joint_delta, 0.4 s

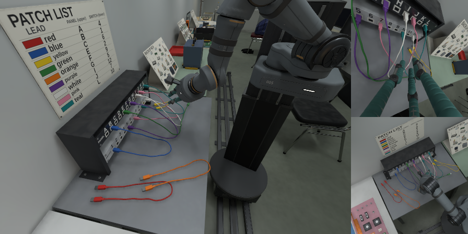R joints -24 77 49 121 81 -51 90, 309 -394 168, -28 -69 -66, -23 -62 75, 26. Torso joints 829. Base. Camera 843 -49 576, -66 -41 -63, -52 86 -1

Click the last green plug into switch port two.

R558467557445667450508500 B500500500
